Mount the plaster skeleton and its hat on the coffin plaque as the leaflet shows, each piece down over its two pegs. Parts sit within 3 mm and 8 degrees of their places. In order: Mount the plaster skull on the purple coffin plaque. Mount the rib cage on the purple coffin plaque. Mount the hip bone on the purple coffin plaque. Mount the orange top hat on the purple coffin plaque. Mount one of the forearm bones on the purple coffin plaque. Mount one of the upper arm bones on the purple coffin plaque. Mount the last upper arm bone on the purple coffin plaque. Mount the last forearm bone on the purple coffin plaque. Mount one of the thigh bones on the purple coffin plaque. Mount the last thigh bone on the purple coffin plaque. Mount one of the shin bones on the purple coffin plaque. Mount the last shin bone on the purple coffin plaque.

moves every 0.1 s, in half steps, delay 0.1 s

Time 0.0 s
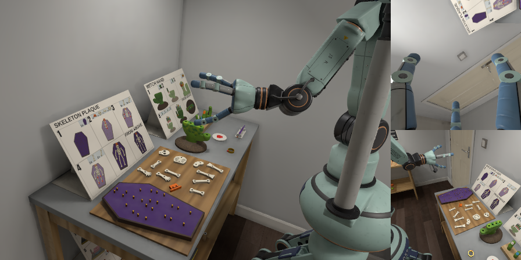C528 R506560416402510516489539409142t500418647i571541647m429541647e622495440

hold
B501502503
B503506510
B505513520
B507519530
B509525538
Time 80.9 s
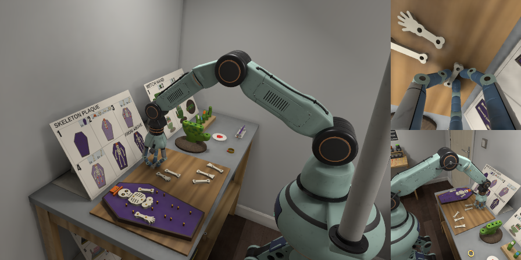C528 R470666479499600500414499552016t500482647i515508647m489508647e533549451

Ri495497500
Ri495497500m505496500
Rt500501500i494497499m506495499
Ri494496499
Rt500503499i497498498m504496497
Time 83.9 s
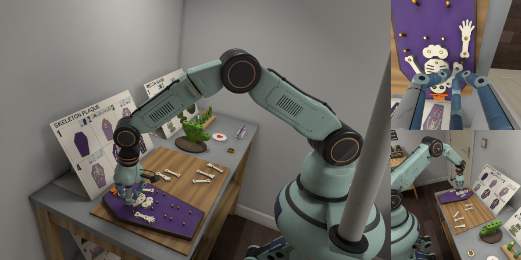C528 R459654407500600500426500433006t500482646i507503646m494504647e529541415

R498508493499496501500
R499506499
hold
hold
R501500501
hold
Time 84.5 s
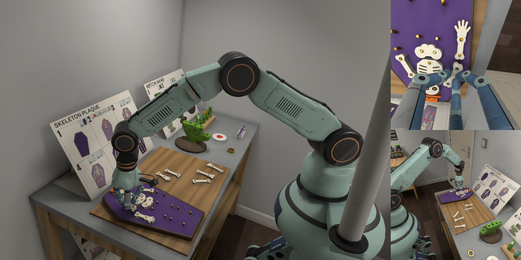C528 R458656405500600500428500430006t500482646i507503646m494504647e528543413

hold
hold
R500502500
R501508501501500499500
R501510501t500512495i493491494m508491494
R500510500
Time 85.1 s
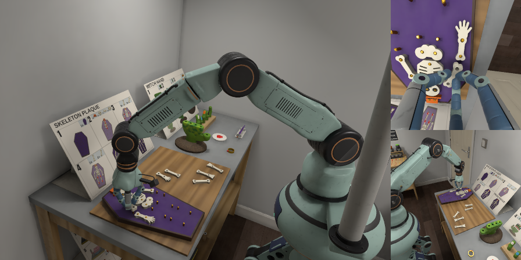C528 R458657405501600500428501430006t500482646i507503646m494504647e528543413

R500508500
R500506500
R500506500
R500508500
R500500500
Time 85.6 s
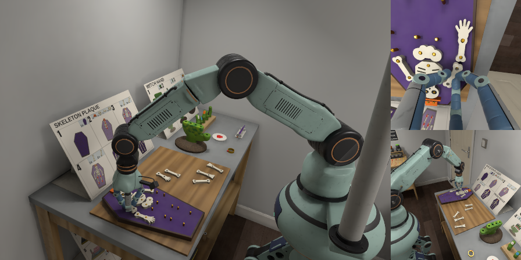C528 R458659405500600500428500430006t500481647i507503646m495503647e527544413

hold
Rt500513494m507492495
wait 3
Ri494492495
R500500500
R500496500
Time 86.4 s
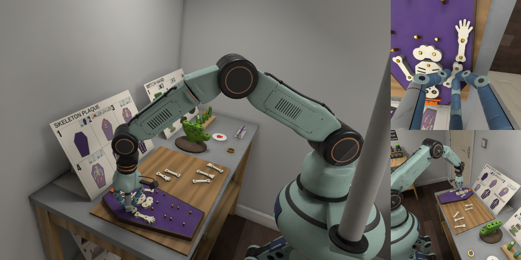C528 R458658405500600500428501430006t500481647i507503646m494504647e527544413

R500496500503502500500
R497496500504502498500
R496500499503500497500
R499504499m506491495
R500508500501500499500
